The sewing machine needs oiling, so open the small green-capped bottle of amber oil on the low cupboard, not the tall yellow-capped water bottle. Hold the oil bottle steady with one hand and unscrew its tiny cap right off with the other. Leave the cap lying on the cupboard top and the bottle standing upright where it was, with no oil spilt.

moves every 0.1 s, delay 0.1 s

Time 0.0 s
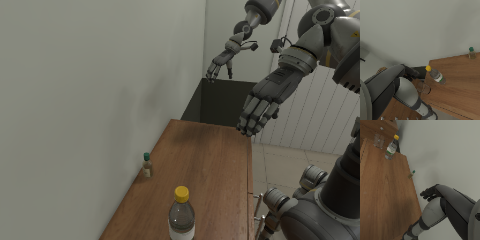C531 R542576454500600500413500450080t513490603i518589604m503590605r489590602l476588586e615480485 L541558342500600500587500550081t513510603i518411604m503411605r489410602l476412586e613542299

hold
Lm500501500
Li498500500m500516499r500509501l500502501
Li497500500m500537488r500536496l502520506
Li496500500m501547468r502554473l505545497
Li497500500m502535463r502544457l506551473
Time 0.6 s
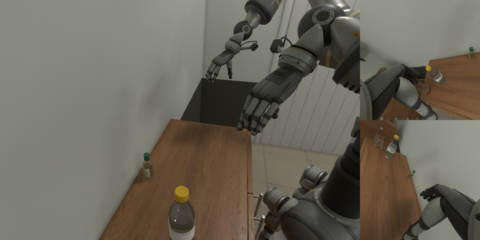C531 R542576454500600500413500451080t513490603i518589604m503590605r489590602l476588586e615480485 L541558342500600500587500550073t513510603i515411604m503438599r489434602l478425591e613542299

Lr502520462l504533460
hold
Lm500501494l500500488
Lr500500498l500499497
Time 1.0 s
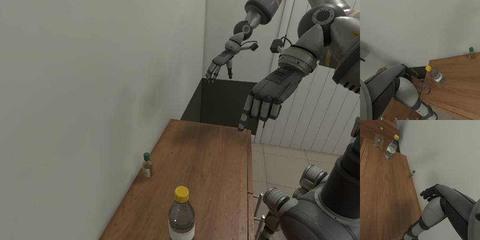C531 R542576454500600500413500451080t513490603i518589604m503590605r489590602l476588586e615480485 L541558342500600500587500550061t513511603i513411604m505464566r491467559l482468553e613542299

Lm500500497r500500498l500500498
Re498497496 L500500500
Re497495493 Lr500500498
Ll500500499
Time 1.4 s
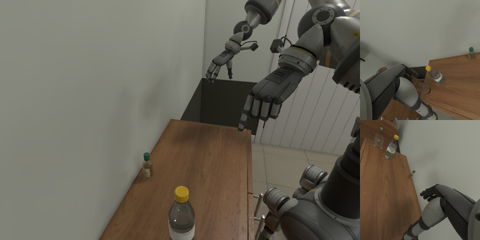C531 R542576454500600500413500451080t513490603i518589604m503590605r489590602l476588586e615479485 L541558342500600500587500550061t513511603i513411604m505464563r492467557l482468551e613542299

Re497495494
Lr500499499
Re497496494
hold
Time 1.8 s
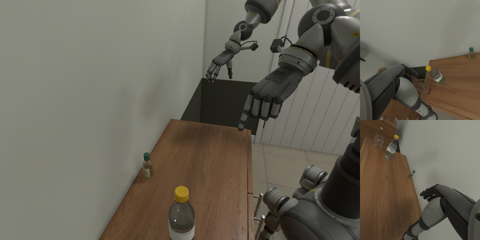C531 R542576454500600500413500450080t513490603i518589604m503590605r489590602l476588586e614477482 L541558342500600500587500550061t513511603i513411604m505464563r492466555l482467550e613542299

Re497496494
hold
Re497495493
Re496495491
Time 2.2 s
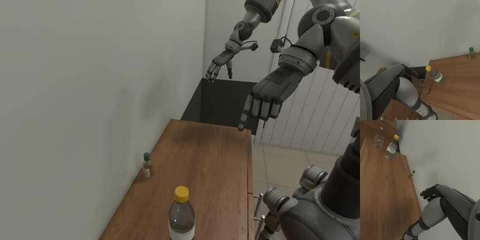C531 R542576454500600500413500450080t513490603i518589604m503590605r489590602l476588586e612476480 L541558342500600500587500550061t513511603i513411604m505464563r492466555l482467550e613542299

Re496495492
Re496495492
Re495494490
Rt500501500i500499500m500499500r500499500e494494488 Lt500499500
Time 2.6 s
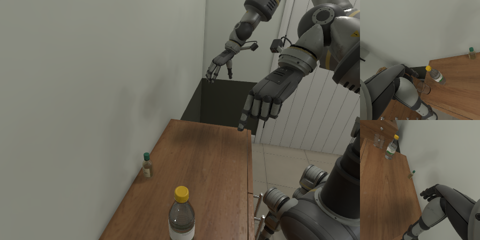C531 R542576454500600500413500451080t513490603i518589604m503590605r489590602l476588586e611473476 L541558342500600500587500550061t513511603i513411604m505464563r492466555l482467550e613542299

R499501499499501500500t500504501i500496501m500496500r500496500l500497502 L499503500500501500500t500496501i500504501
R498502498497501499500t500507501i500493501m500493500r500493500l500495503 L498507501500503500500t500493501i500507501e502499497
R496504496494502499500t500508501i500493501m500490500r500491500l500492504e494505503 L498514503500506500500t500492498i500509497e504498495
R494506493492504499500t500506500i500494500m500495500r500495500l500496502 L496520504500508500500t500490493i500510492e504503495
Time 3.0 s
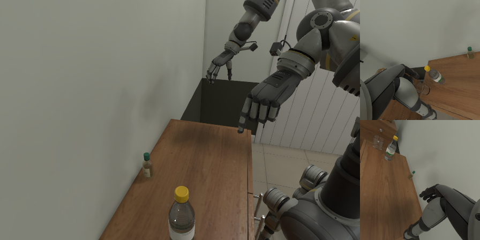C531 R541577453501600497413499452076t513495604i518583605m503584605r490584602l476584588e608472474 L540560342500600500588500547053t513505604i513417605m505464563r492466555l482467550e614542299

R492508490489505498500t500505500i500496500m500495500r500495500l500497502 L494529505500511500500t500489489i500510489e504513496
R490510488486506497500t500509501i500496500 L493536507500514500500t500489489i500509490e504519497
R489511487484506497500t500501500i500500499m500499500r500499500l501500500 L492540508500515500500t500495497i500501500
R489512486483507498500i500500499m500499500r500499500l501500500 L492540508500516500500t500488498i501512498m500500498r500500499l501499499
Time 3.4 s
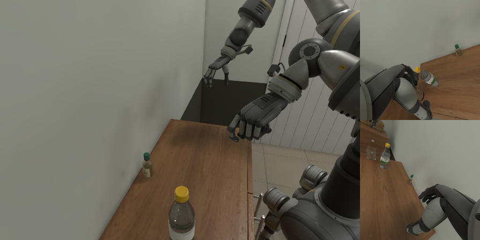C531 R538581448503598478409494460062t513503605i518577605m503578605r490578602l477579590e604478479 L538574345500600500596500530032t513491593i513431593m505464563r492466555l482467550e615547297

R488512486483507498500i500501500 L492541508500516500500t500501498i500501497m500500499r500500501l501500500
R489512486483507497500 L492541508501516500500t500500497i500501496m500500501
R489513486483507497500 L492542507501516500500t500502497i499497498m500500501r500500501l500500501
R489513486483507497500i500499500 L492540507500516501500t500499499e503516504
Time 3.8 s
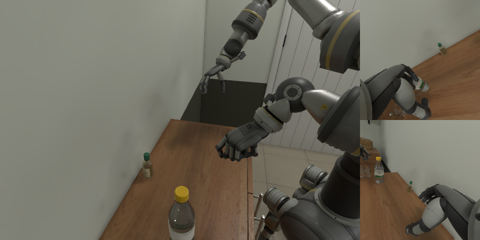C531 R533586441503588453405489472064t513501604i518578605m503578605r490578602l477579590e600491488 L534592348501600500600499505028t513489591i513433592m505464562r492466556l483467550e617557298

R489513486483507497500 L493534508500514501500
R489513486483507497500 L495528506500511500500
R489513485483507497500 L497521504500508500500
R488513485484508498500 L497513502500505500500
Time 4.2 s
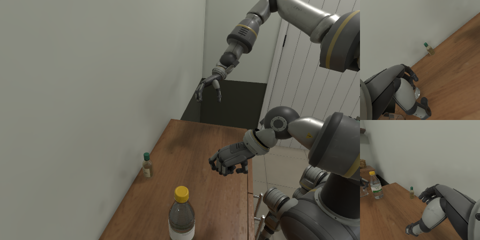C531 R528591434501573432402488485064t513501604i518577605m503578605r490578602l477579590e597507496 L531607351500600499599500486027t513488591i513433591m505464562r492466556l482467550e618563300

R488514485485509499500 L498507501500503500500
R487514485486510499500l499500500
R486515484488512500500
R485517484491514501500
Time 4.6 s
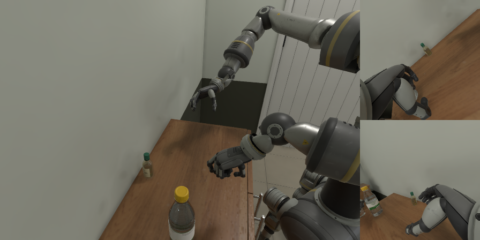C531 R522597426491556417401488502064t513501604i518577605m503578605r490578602l477579590e594524500 L530609352500600500598500482027t513488591i513433591m505464562r492466556l482467550e618565301

R484518483493516502500
R484518483493517502500
R484518484494518502500
R483518484494518502500
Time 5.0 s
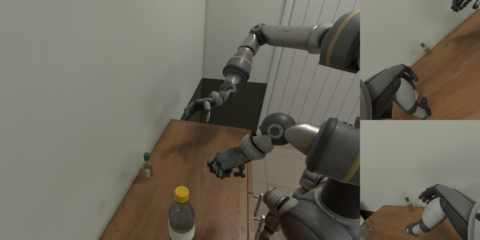C531 R514604419470545416405487528064t513501604i518577605m503578605r490578602l477578591e590541498 L530609352500600500598500482027t513488591i513433591m505464562r492466556l482467550e618565301

R483518483494518502500
R484519482495518502500
R483518481495517502500
R483518481494517503500
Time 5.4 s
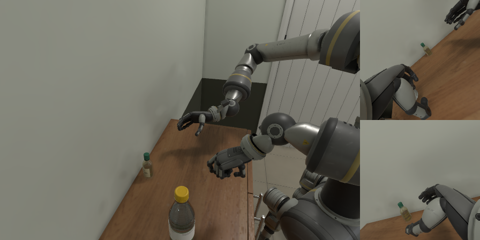C531 R505612411446537424416488553064t513501604i518577605m503578605r490578602l477578591e586561491 L530609352500600500598500482027t513488591i513433591m505464562r492466556l482467550e618565301

R483518482494518503500
R483517482494518502500
R483517481493517502500
R482518481494517503500
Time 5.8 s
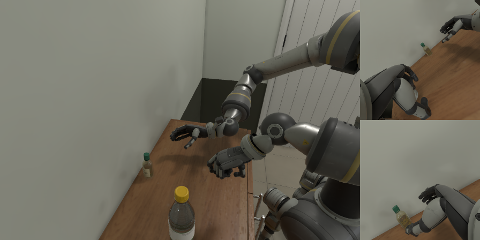C531 R497620404427528438434491574064t513501604i518577605m503578605r490578602l477578591e583581477 L530609352500600500598500482027t513488591i513433591m505464562r492466556l482467550e618565301

R483518482494517502500
R484516482494517502500
R486514484495515502500
R488512487496512501500
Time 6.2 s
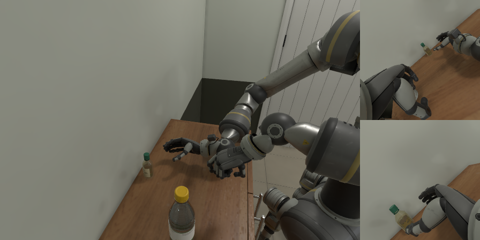C531 R489627396412520456455497589064t513501604i518577605m503578605r490578602l477578591e581595456 L530609352500600500598500482027t513488591i513433591m505464562r492466556l482467550e618565301

R491509491497509501500
R495505494498506501500
R498503497
hold
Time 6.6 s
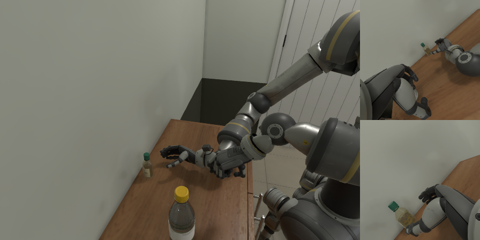C531 R486630393407517466466500594064t513501604i518577605m503578605r490578602l477578591e580599442 L530609352500600500598500482027t513488591i513433591m505464562r492466556l482467550e618565301

hold
R496502498
R491504497
R485506494
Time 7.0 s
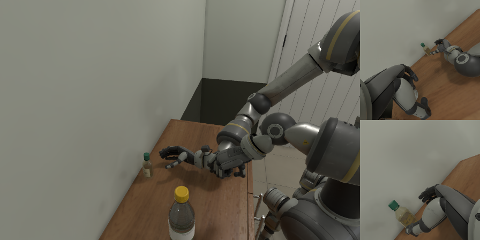C531 R484631392407517466466500594064t513501604i518577605m503578605r490578602l477578591e580599440 L531609352500600500598500482027t513488591i513433591m505464562r492466556l482467550e618565301

R480507493
R479507492
R480505493t500502500i500497500m500498500r500498500l500498501
R483503494t500505500i500495500m500495500r500495500l500497501
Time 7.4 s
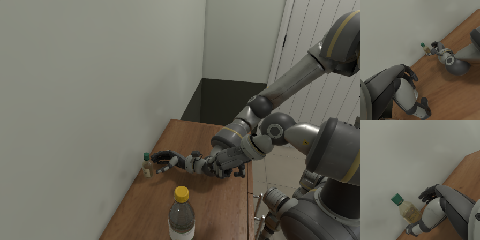C531 R476634389407517466466500594064t513501604i518577605m503578605r490578602l477578591e577597430 L530609352500600500598500482027t513488591i513433591m505464562r492466556l482467550e618565301

R486502495t500505500i500497500m500499500
R491501496t500501500i500498500m500499500r500499500
R494500497t500501500i500499500r500499500
Rt500506500i500496500m500497500
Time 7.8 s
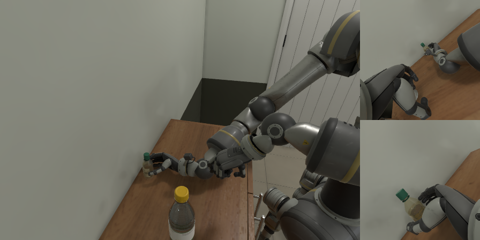C531 R470635387407517466466500594057t513505604i518573605m503575605r490574602l477575592e575594420 L530609352500600500598500482027t513488591i513433591m505464562r492466556l482467550e618565301

R499500500500501500500t500501500i500499500m500499500
Ri500501500m500498500
Rt500502500i500497500m500497500r500497500l500497500
Rt500505500i500495500m500495500r500495500l500495500
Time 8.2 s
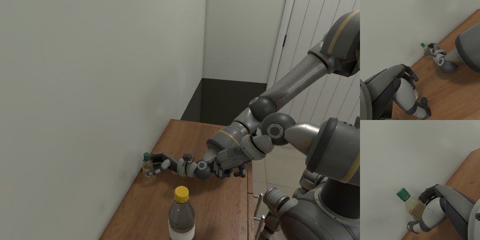C531 R470635387407517467467500594053t513507604i518572605m503573605r490573602l477574592e574593418 L530609352500600500598500482027t513488591i513433591m505464562r492466556l482467550e618565301

Rm500495500r500495500
Rt500505500i500495500m500495500r500495500l500496500
Rt500504500i500495500m500495500r500495500l500496500
Rt500504500i500495500m500495500r500495500l500496500
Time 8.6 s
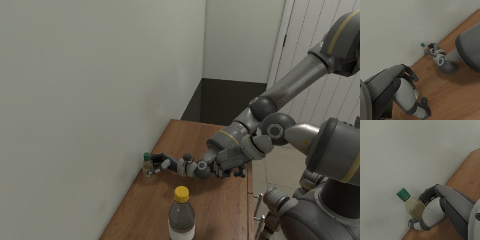C531 R470635387407517467467500594041t513512605i517565605m504567605r490567602l477568592e574593418 L530609352500600500598500482027t513488591i513433591m505464562r492466556l482467550e618565301

Rt500504500i500495500m500495500r500495500l500496500
Rt500504500i500495500m500495500r500495500l500496500
Rt500499500i500501500m500495500r500495500l500496500
Rt500501500i500499500m500499500r500499500l500495500
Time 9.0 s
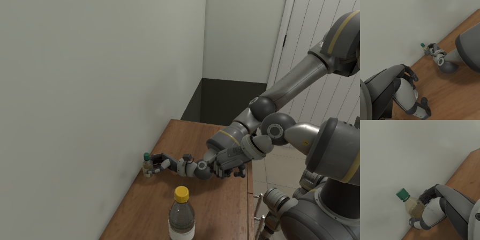C531 R470635387407517467467500594034t513514605i518561605m504561606r490561602l477563592e574593418 L530609352500600500598500482027t513488591i513433591m505464562r492466556l482467550e618565301

Rt500507499i500497500r500499500l500495500
Rt500514498i500494499m500499499r500499500
Rt501516497i500493499m500497499
Rt500514497i500493498r500497499
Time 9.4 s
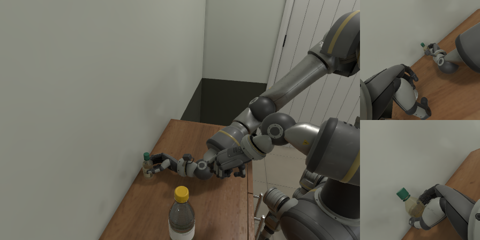C531 R470635387407517467467500594033t513515605i518561605m504561605r490561603l477558592e574593418 L531609352500600500598500482027t513488591i513433591m505464562r492466556l482467550e618565301

Rt500515497i500491498m500495499l500498500
Rt500514497
hold
Rr500498500
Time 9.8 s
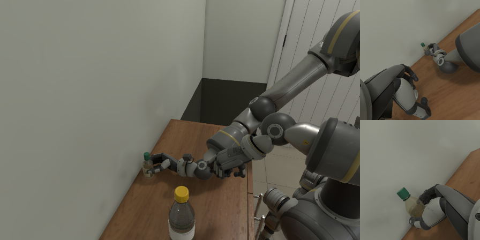C531 R470635387407517467467500594032t513516604i518560605m503561605r489561602l476556592e574593418 L530609352500600500598500482027t513488591i513433591m505464562r492466556l482467550e618565301

hold
R500499500
R501497500
R503495498
